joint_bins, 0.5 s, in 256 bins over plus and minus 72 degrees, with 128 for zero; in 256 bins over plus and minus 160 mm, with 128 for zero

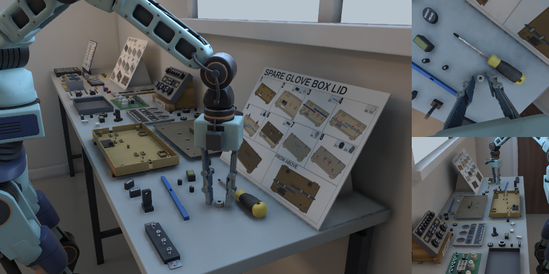R joints 61 59 19 71 -21 53 -86, 429 -470 27, 0 0 -100, 75 -66 0, 33. Torso joints 417. Base. Camera 87 -1110 422, 41 85 -33, 90 -44 -1

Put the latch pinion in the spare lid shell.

128 128 128 128 128 127 128 61 128 128 128 128
